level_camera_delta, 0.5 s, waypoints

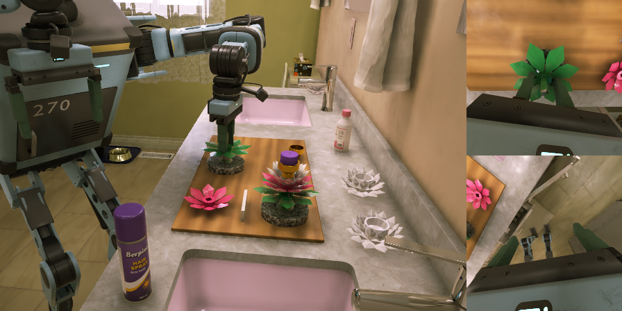R -281 205 588, 0 100 0, -68 0 -73, 110. L -11 353 866, 0 100 0, -33 0 -94, 38. Base. Camera 426, 1 41 91, 100 -2 0

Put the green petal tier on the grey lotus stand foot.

R500500500 L499469494500500500501 B500500500
